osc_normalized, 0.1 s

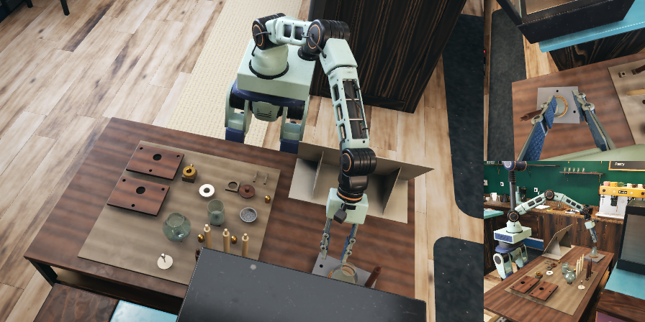R 700 326 1019, 42 2 -91, 3 -100 0, 40. Base. Camera 1266 191 2060, -61 -14 -78, -24 97 1

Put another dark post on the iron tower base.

[0.029, -0.145, 0.012, -0.010, 0.002, -0.068, 0.41, 0.000, 0.000, 0.000]
